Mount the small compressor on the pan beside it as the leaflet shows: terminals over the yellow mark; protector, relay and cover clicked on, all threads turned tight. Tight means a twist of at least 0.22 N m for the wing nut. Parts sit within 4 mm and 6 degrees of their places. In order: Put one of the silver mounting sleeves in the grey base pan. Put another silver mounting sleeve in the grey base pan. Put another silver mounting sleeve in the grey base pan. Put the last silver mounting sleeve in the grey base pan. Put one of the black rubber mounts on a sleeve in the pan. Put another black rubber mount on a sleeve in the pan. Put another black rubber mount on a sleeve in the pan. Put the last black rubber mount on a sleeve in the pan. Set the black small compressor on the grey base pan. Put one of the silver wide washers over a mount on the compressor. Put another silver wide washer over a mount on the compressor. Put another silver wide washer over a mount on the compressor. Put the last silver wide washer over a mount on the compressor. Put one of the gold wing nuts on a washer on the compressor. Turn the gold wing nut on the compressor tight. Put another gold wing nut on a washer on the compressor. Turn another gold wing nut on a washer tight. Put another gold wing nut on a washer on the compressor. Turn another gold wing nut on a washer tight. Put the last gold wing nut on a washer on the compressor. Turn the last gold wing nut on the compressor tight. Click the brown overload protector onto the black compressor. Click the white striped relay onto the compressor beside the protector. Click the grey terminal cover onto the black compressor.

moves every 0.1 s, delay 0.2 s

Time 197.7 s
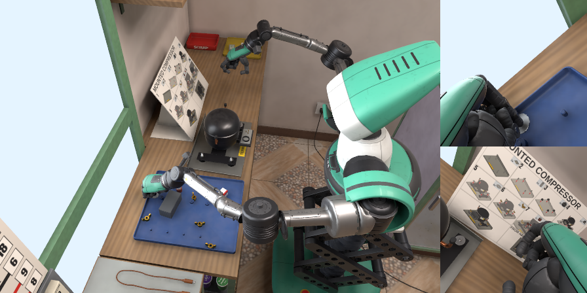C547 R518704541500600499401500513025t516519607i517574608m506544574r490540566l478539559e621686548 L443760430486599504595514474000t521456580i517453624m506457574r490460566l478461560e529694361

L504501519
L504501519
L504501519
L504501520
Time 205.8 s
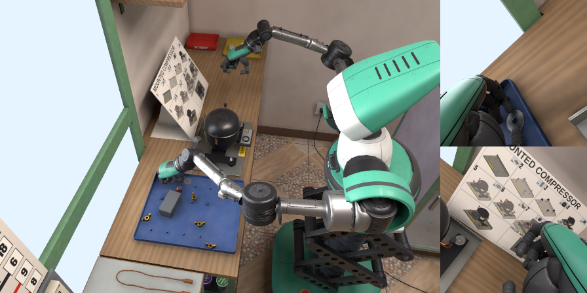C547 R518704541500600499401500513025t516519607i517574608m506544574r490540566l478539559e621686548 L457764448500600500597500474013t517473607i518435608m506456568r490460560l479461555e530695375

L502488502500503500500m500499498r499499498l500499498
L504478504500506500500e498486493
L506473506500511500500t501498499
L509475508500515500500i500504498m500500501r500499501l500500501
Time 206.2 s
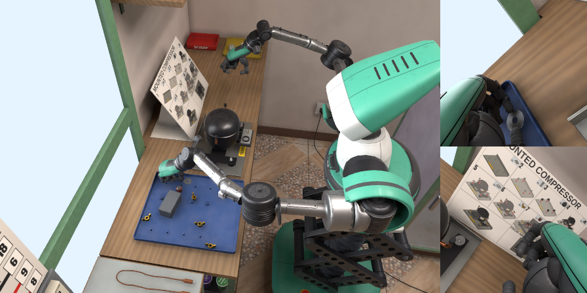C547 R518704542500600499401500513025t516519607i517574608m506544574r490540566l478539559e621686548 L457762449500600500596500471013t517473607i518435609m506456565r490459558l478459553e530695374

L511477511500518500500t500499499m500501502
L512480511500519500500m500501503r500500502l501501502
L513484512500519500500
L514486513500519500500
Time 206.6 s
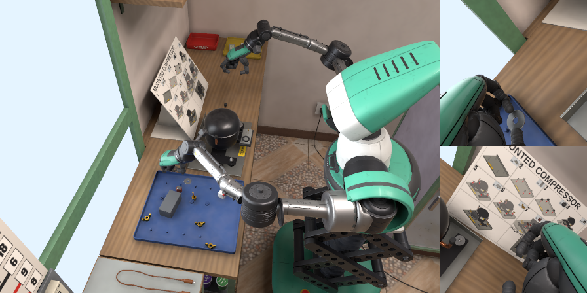C547 R518704541500600499401500513025t516519607i517574608m506544574r490540566l478539559e621686548 L461752452500600499588500452013t517473607i517435608m506456566r490458559l478459553e529690370

L515490515500518500500
L517493516500518500500
L518497517500519499500e501502504
L519499517500519499500
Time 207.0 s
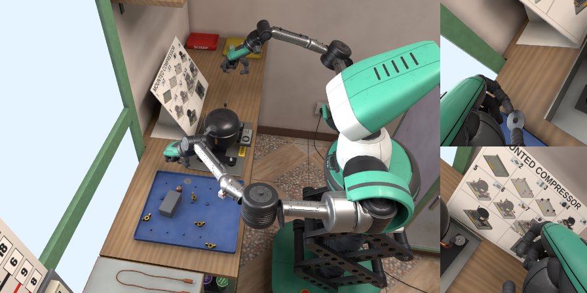C547 R518704541500600499401500513025t516519607i517574608m506544574r490540566l478539559e621686548 L466747458499600499572500431013t517473607i517435608m506456568r490459560l479460554e529689369

L519500518500519500500
L519500518500518500500
L518503516500517500500
L515508514500515500500
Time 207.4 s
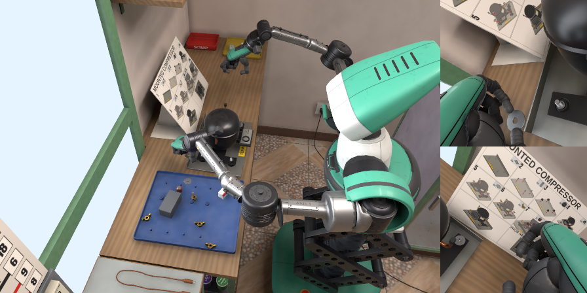C547 R518704541500600499401500513025t516519607i517574608m506544574r490540566l478539559e621686548 L474747465499600499551500414013t517473607i517435608m506456568r490459560l479460554e529691371

L511508510500510500500
hold
hold
hold
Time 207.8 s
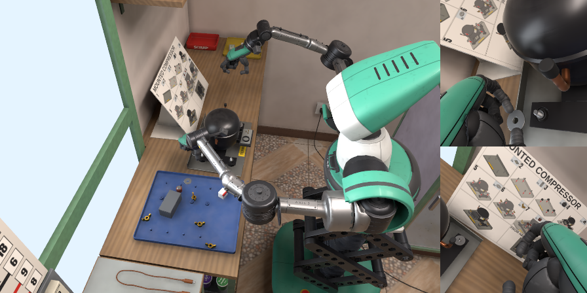C547 R518704542500600499401500513025t516519607i517574608m506544574r490540566l478539559e621686548 L479749470499600499535500406013t517473607i517435608m506456568r490459560l479460554e530694375

L504501501501500499500
L508503503
L510503504500500499500
L510503504500500499500
L511502504
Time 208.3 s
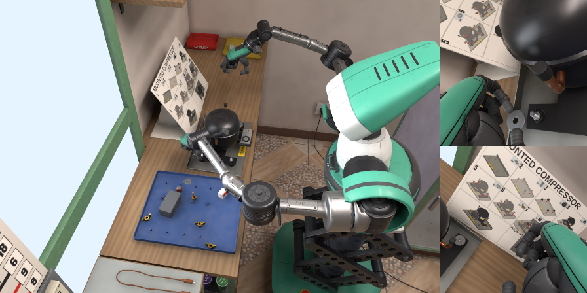C547 R518704541500600499401500513025t516519607i517574608m506544574r490540566l478539559e621686548 L480749470500600500535500406013t517473607i517435608m506456568r490459560l479460554e530695374

L510503503500500498500
L506503502
L502504501
L500503501
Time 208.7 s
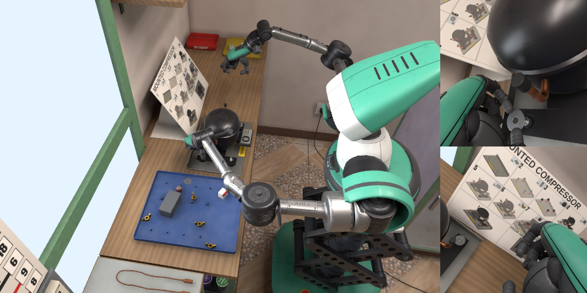C547 R518704542500600499401500513025t516519607i517574608m506544574r490540566l478539559e621686548 L485751472502600500535500406013t517473607i517435608m506456568r490459560l479460554e530695374

L500502500
L501501500
L501501499
L500501500
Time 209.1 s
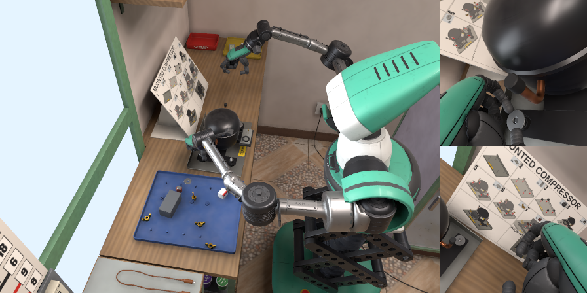C547 R518704542500600499401500513025t516519607i517574608m506544574r490540566l478539559e621686548 L486752473503600500535499406013t517473607i517435608m506456568r490459560l479460554e530696375

L499501501
L499500500e500497501
L499500499
L500499499
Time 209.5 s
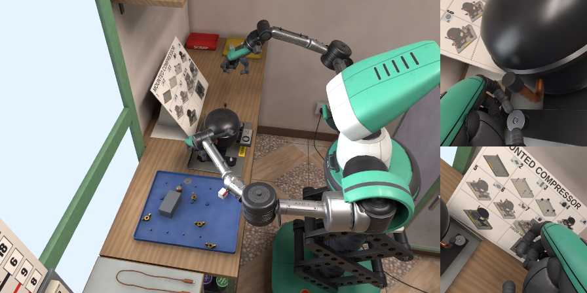C547 R518704541500600499401500513025t516519607i517574608m506544574r490540566l478539559e621686548 L485753473502600500535499406013t517473607i517435608m506456568r490459560l479460554e530696375

L502500500
L501500500
L500501500
hold
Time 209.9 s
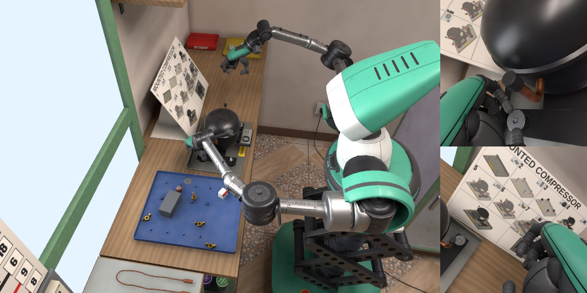C547 R518704541500600499401500513025t516519607i517574608m506544574r490540566l478539559e621686548 L486753473502600500535499406013t517473607i517435608m506456568r490459560l479460554e530695375

hold
hold
L500502500i500502499
L500504500t500501500i500501500
L500506500i500499500
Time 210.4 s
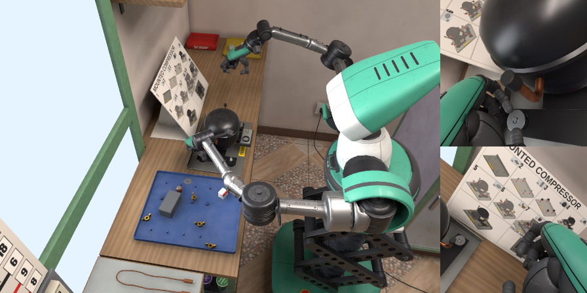C547 R518704541500600499401500513025t516519607i517574608m506544574r490540566l478539559e621686548 L485753473502600500535499406013t517473607i517435608m506456568r490459560l479460554e530696375

L500506500t500502500i500498500
Lt499504500i499495500m500500501r500500501l500500501
Lt499508500i499490499m500500504r500501503l500501502
Lt498512505i498486503m500500505r500502503l500501504
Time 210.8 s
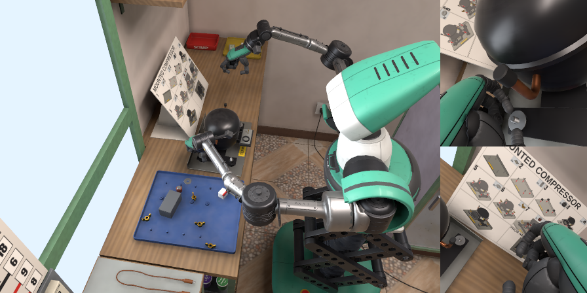C547 R518704541500600499401500513025t516519607i517574608m506544574r490540566l478539559e621686548 L485755473503600500535499406014t517474607i517434608m506456568r490459560l479460554e530697375

Lt498509503m500500505r500502503
Lr500500502
Lt500502500r500500502l500500502
hold
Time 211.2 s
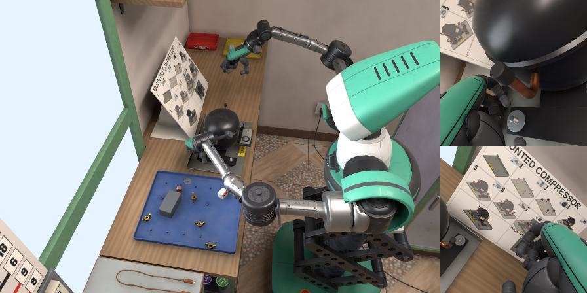C547 R518704541500600499401500513025t516519607i517574608m506544574r490540566l478539559e621686548 L485755473502600500535499406032t515485610i515421611m506457572r490460563l478461558e530697375

Lr500500502
hold
L500498499
L499490496500497500500
L497483492501493501500
L495485488501488501500
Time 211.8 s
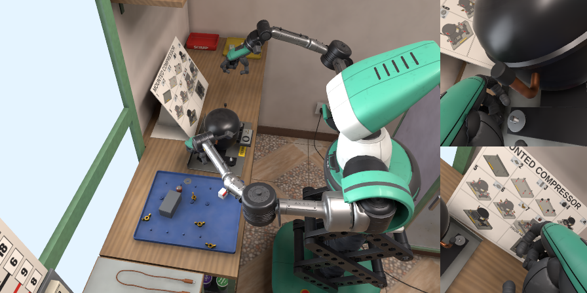C547 R518704542500600499401500513025t516519607i517574608m506544574r490540566l478539559e621686548 L485755472503600500535499407035t516487610i515419611m506457574r490460566l478461560e530697375

L493494484500484500500
L492498483500482500500e498487487
L492500482500482500500e499487487
L492500483500483500500
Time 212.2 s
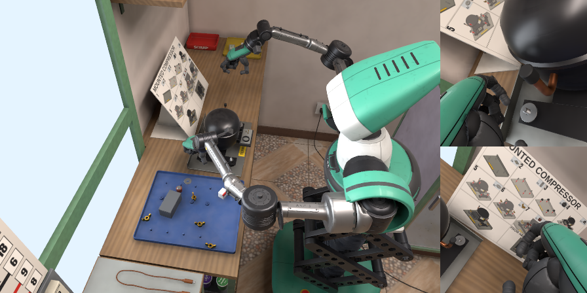C547 R518704541500600499401500513025t516519607i517574608m506544574r490540566l478539559e621686548 L483751467502600501552500414035t516487610i515419611m506457574r490460566l478461560e529693370

L492501482500482500500
L493502483500482500500
L492502482499482500500
L492502483499482500500
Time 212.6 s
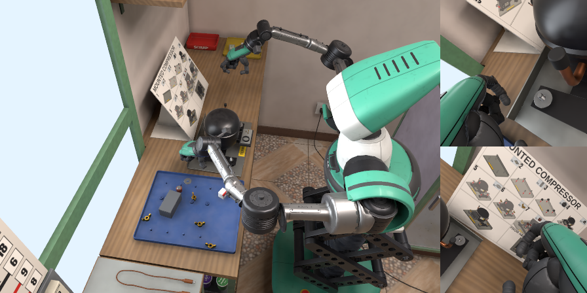C547 R518704541500600499401500513025t516519607i517574608m506544574r490540566l478539559e621686548 L480751461501600501569500428035t516487610i515419611m506457574r490460566l478461560e529689365

L492503483500482500500
L492503483500482500500e500495496
L492504482499482500500
L492504483499482500500
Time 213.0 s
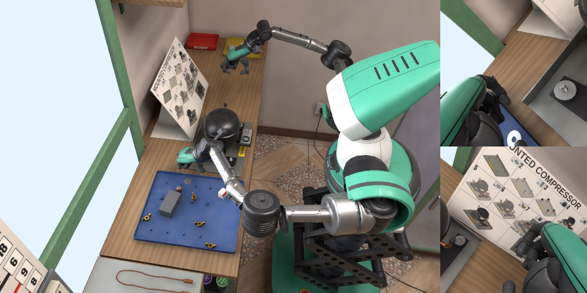C547 R518704542500600499401500513025t516519607i517574608m506544574r490540566l478539559e621686548 L476752453501600501587500450035t516487610i515419611m506457574r490460566l478461560e529688362

L493503484500483500500
L496502490500489500500
hold
L500500499
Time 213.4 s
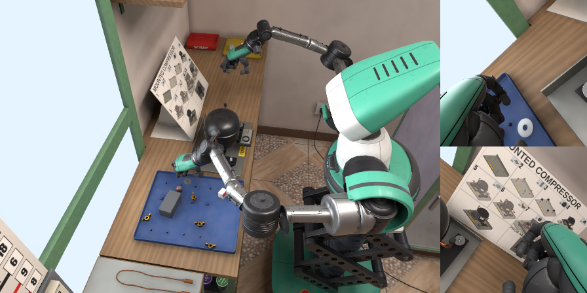C547 R518704542500600499401500513025t516519607i517574608m506544574r490540566l478539559e621686548 L473754447500600501595500470035t516487610i515419611m506457574r490460566l478461560e529687361

hold
hold
L500507499499500500500t501495496i501505496
L499515498
L499521499
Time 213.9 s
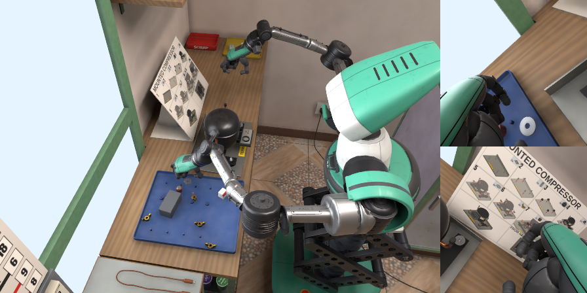C547 R518704541500600499401500513025t516519607i517574608m506544574r490540566l478539559e621686548 L473754446500600501596500474035t516487610i515419611m506457574r490460566l478461560e529687361

L499521499t500498499i500502499
L501519500t500496499i501504499m500500498r500499498l501500498e500506504
L501516499500500501500t500499500i500501500m500500501r500499500l501500500
L500509500t500497500i500503500m500500499r500499499l501500499
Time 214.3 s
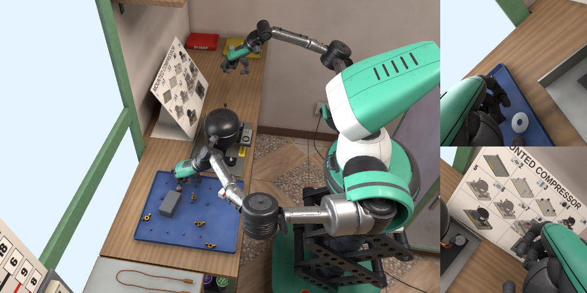C547 R518704541500600499401500513025t516519607i517574608m506544574r490540566l478539559e621686548 L473761446500600500597500474027t517482606i516424607m506457574r490460566l478461560e529691362

Lt500501501i500499501m500500501r500500501l500500501
Lm500500501
Li500498501
hold
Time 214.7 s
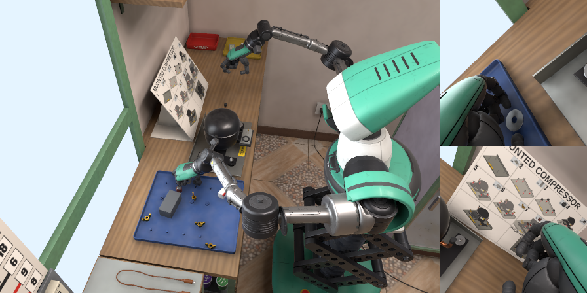C547 R518704541500600500401500513025t516519607i517574608m506544574r490540566l478539559e621686548 L473765446499600500597500474024t516481606i517427607m506457574r490460566l479461559e529692363

Lt500496501i500504501
L500502499
Li500505500
L500502499t501497500i501505500
Lt501496500i501505500
Lt501496500i501505500
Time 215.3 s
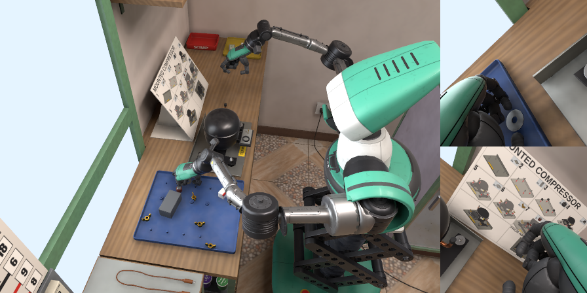C547 R518704541500600499401500513025t516519607i517574608m506544574r490540566l478539559e621686548 L473764446499600500597501474021t516479607i517429608m506457574r490460566l479461560e529692363

Lt501496500i500502500
Lt501496500i500499500
Lt500496500
Lt501496500
Lt501495500
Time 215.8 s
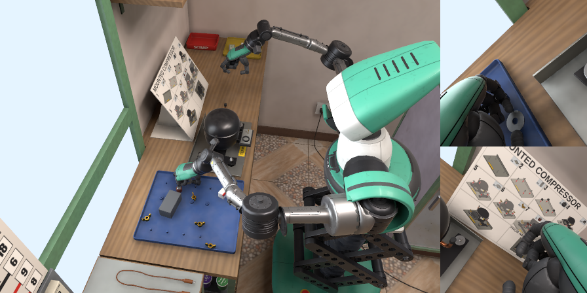C547 R518704541500600499401500513025t516519607i517574608m506544574r490540566l478539559e621686548 L473764446500600500597500474015t517475606i518434607m506457574r490460566l479461560e529692363

hold
Lt500495500
Lt500499500i500502500m500500499
Lt500497499i500504499m500500497r500500497l500500498
L499502500l501500497
Li500504499m500500497r500500497
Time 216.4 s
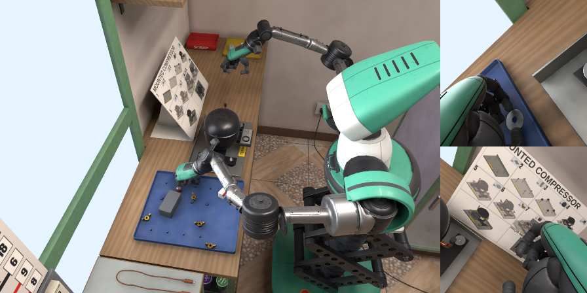C547 R518704541500600499401500513025t516519607i517574608m506544574r490540566l478539559e621686548 L473764446500600500597500474013t517473607i518433608m506457574r490460566l479461560e529692363

Lt501496499m500500497r500500497l501499497
Lm500500497r500500497
Lm500500497l500500498
Lm500500497r500500497l500500498
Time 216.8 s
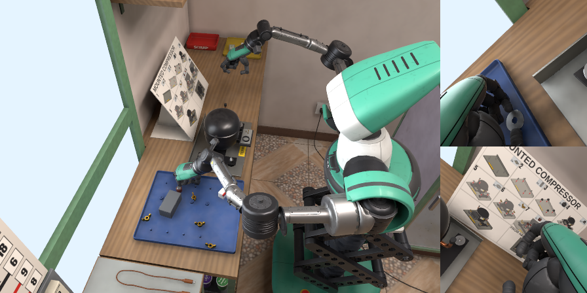C547 R518704541500600499401500513025t516519607i517574608m506544574r490540566l478539559e621686548 L473764446500600500597500474013t517473607i517434607m506456570r490460562l479460556e529692363

hold
L500498499m500500497r500499498l500499498
L501493500
L506484501500498500500
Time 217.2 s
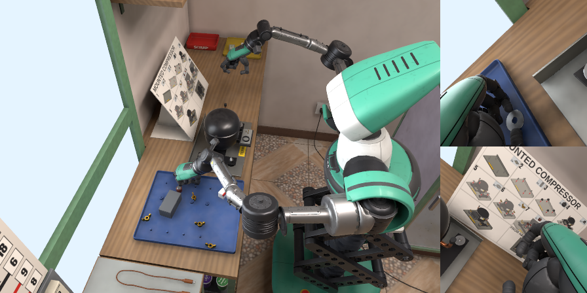C547 R518704541500600499401500513025t516519607i517574608m506544574r490540566l478539559e621686548 L473764446500600500597500474013t517473607i517434607m506456567r490460559l479460553e529692363

L514476503500495500500t500495498m500499499r499499499l500499499
L528472505500490500500
L539473507500487500500e500482504
L545475509500485499500e501481508
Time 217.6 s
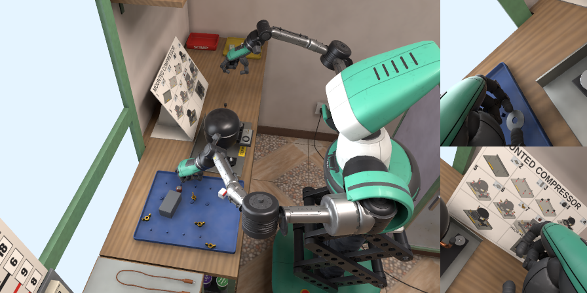C547 R518704541500600499401500513025t516519607i517574608m506544574r490540566l478539559e621686548 L476758446499600500598501478014t517473607i517434608m506456564r490459558l478459552e529689362

L547478511499485499500
L548483513499484499500
L550491515499484499500
L549495519500484500500
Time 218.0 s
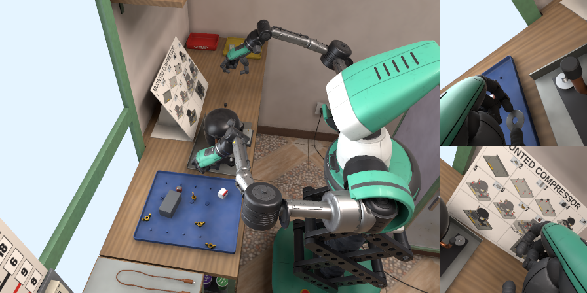C547 R518704541500600499401500513025t516519607i517574608m506544574r490540566l478539559e621686548 L494748450499600500600501498014t517473607i517433608m506456564r490458557l478458552e529682364

L546500523500485500500e504502538
L537505524499487499500
L524509521499490499500
L512507513e504512519
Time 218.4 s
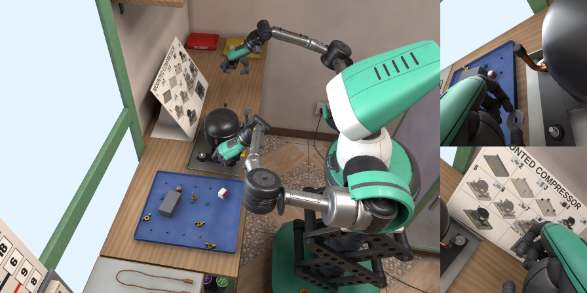C547 R518704541500600500401500513025t516519607i517574608m506544574r490540566l478539559e621686548 L510746456499600500598501518014t517473607i517433608m506456564r490458557l478458552e530682376

hold
Lt500497499m500500501l500500501
Li501503498m500500502r500500502l501501502
Lm500500503
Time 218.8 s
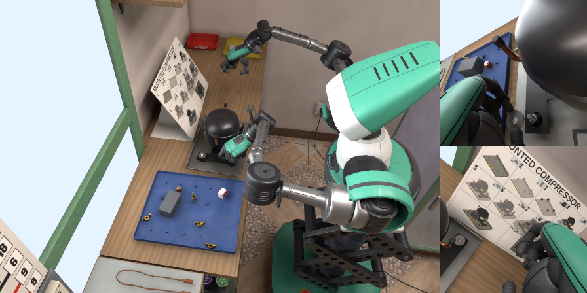C547 R518704542500600499401500513025t516519607i517574608m506544574r490540566l478539559e621686548 L517749462500600499597501526014t517473607i517433608m506456564r490458557l478458552e532686385

L499501502r500500502
L498503506499500500500e502507507
L497505509498499500500e503511511
L497506510e504513512
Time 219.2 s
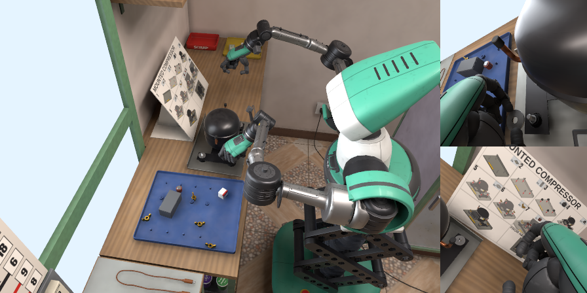C547 R518704542500600499401500513025t516519607i517574608m506544574r490540566l478539559e621686548 L517749462500600499597500526014t517473607i518433607m506456567r490459559l479459554e532686385

L498506508499500501500e503512508
L499504503e502510505
L500504500e500510500
L500503499e500510499
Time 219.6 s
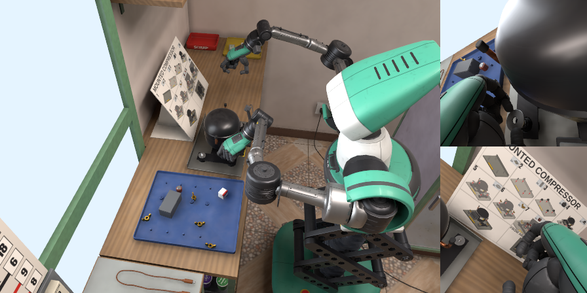C547 R518704542500600499401500513025t516519607i517574608m506544574r490540566l478539559e621686548 L515751466499600497596501527014t517473607i518433607m506455567r490458560l479459554e533690389

Le500508500
L500501501
hold
L499501499e500505500
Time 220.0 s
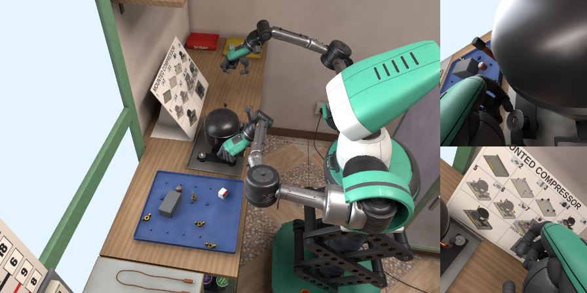C547 R518704541500600499401500513025t516519607i517574608m506544574r490540566l478539559e621686548 L515753466499600497596502527014t517473607i518433607m506455567r490458560l479459554e533694389

Le500509498
L500501498
L501500499e501507499
L501500500
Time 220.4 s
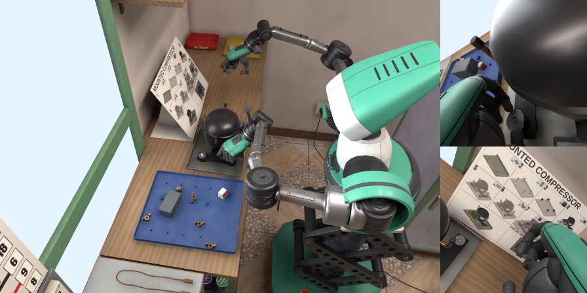C547 R518704542500600499401500513025t516519607i517574608m506544574r490540566l478539559e621686548 L515753466499600497596502527014t517473607i518434607m506455567r490458560l479459554e533696388

L500500501
L500501500
hold
hold
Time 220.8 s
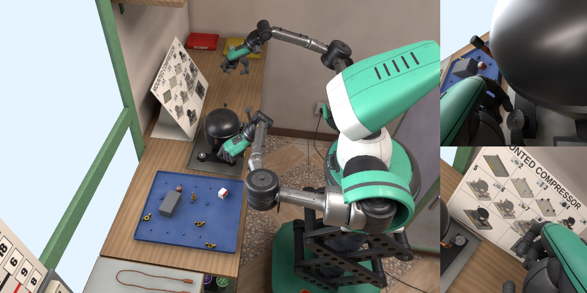C547 R518704541500600499401500513025t516519607i517574608m506544574r490540566l478539559e621686548 L515753466499600497596502527014t517473607i518434607m506455567r490458560l479459554e533698388

hold
L500502499t500499500i500501500
L500505499t500501500i500501500
L500506500i500499500
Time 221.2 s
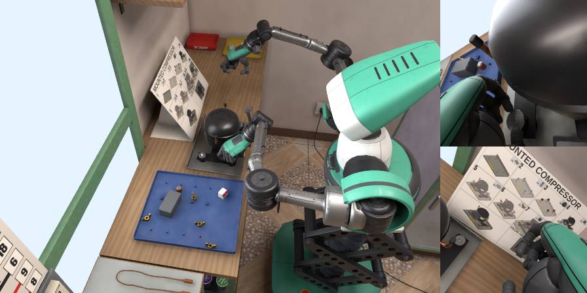C547 R518704541500600499401500513025t516519607i517574608m506544574r490540566l478539559e621686548 L515753466499600497596502527014t517473607i518434607m506455567r490458560l479459554e533698388

L500506500t500502500i500498500
Lt500504500i500495500m500500501r500500501l500500501
Lt499508501i499492500m500501504r500500502l500501502
Lt499507500i499493500m500501505l500502503
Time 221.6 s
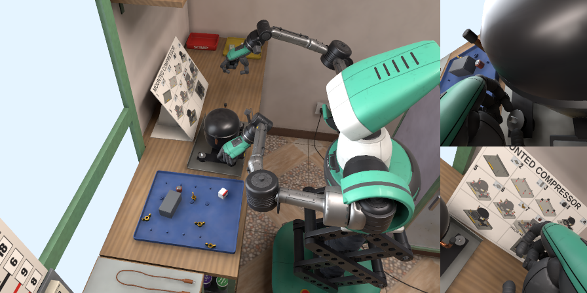C547 R518704541500600499401500513025t516519607i517574608m506544574r490540566l478539559e621686548 L515756465499600497596501527016t517475607i518432607m506455567r490458560l479459554e534699388

Li499495500m500501505r500500502l501502503
Lt500501499m500500503r500500502
Lm500500502r500500502l501500502
Lr500500502
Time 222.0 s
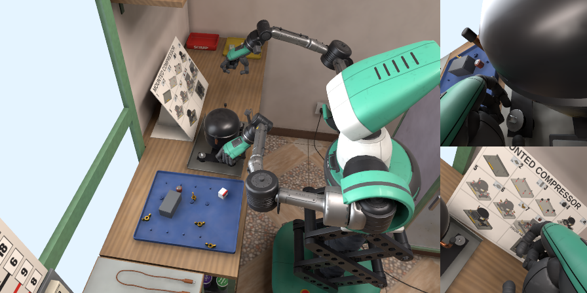C547 R518704541500600499401500513025t516519607i517574608m506544574r490540566l478539559e621686548 L515756465499600497596502527027t516482607i517424607m506457573r490459563l479462558e534699388

Lr500500502
Ll500500501
L500497500r500501501
L500485500r500501501
L500469500
L500454500e497476500
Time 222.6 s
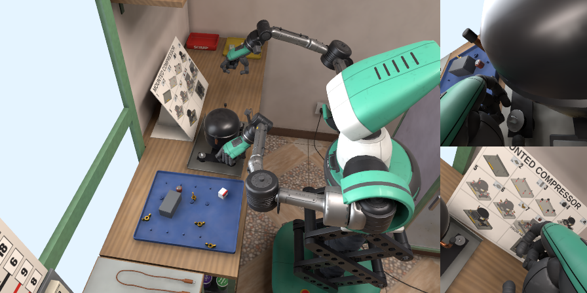C547 R518704541500600499401500513025t516519607i517574608m506544574r490540566l478539559e621686548 L515755465499600497596502527027t517482606i517424607m506457574r490459565l479461559e534699388

L501447500e498462501
L501449500e500454501
L501456501e502461501
L500474500e502479501
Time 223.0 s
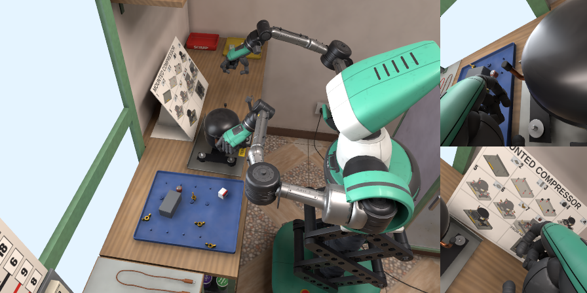C547 R518704541500600499401500513025t516519607i517574608m506544574r490540566l478539559e621686548 L515737465499600497596502527027t516482606i517424607m506457574r490460566l479461559e533690388

hold
hold
hold
hold
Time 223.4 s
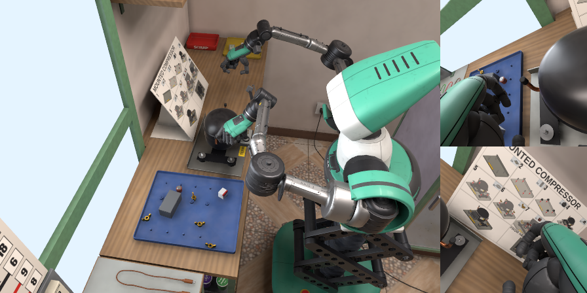C547 R518704542500600499401500513025t516519607i517574608m506544574r490540566l478539559e621686548 L515728465499600497596502527027t516482606i517424607m506457574r490460566l479461559e533680388

B502503500
B508511500
B515519501
B516520501
B509512501
